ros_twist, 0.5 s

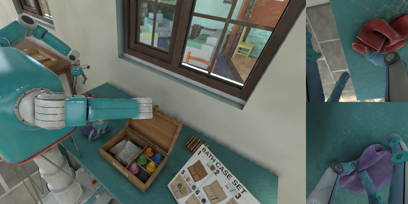R 278 -103 39, 1 22 -98, 1 98 22, 6, tips 0 -8 124, 73 0 123, 0 11 125, -73 0 123. L 446 327 154, 0 1 -100, 58 -82 -1, 45, tips 0 29 123, 95 0 110, 0 -29 123, -96 0 108. Base. Camera -80 -699 811, 67 42 -61, 59 -80 10

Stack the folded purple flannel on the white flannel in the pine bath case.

right_twist: {linear: {x: 0.000, y: 0.000, z: 0.000}, angular: {x: 0.00, y: 0.00, z: 0.00}}
right_gripper: {position: 0.030}
right_thumb: {thumb_x: 0.000, thumb_y: -0.040, thumb_z: 0.002}
right_index: {index_x: 0.000, index_y: 0.000, index_z: 0.000}
right_middle: {middle_x: 0.000, middle_y: 0.033, middle_z: 0.003}
right_ring: {ring_x: 0.000, ring_y: 0.000, ring_z: 0.000}
left_twist: {linear: {x: 0.000, y: 0.000, z: 0.000}, angular: {x: 0.00, y: 0.00, z: 0.00}}
left_gripper: {position: 0.045}
left_thumb: {thumb_x: 0.000, thumb_y: 0.000, thumb_z: 0.000}
left_index: {index_x: 0.000, index_y: 0.000, index_z: 0.000}
left_middle: {middle_x: 0.000, middle_y: 0.000, middle_z: 0.000}
left_ring: {ring_x: 0.000, ring_y: 0.000, ring_z: 0.000}
cmd_vel: {linear: {x: 0.000, y: 0.000}, angular: {z: 0.000}}
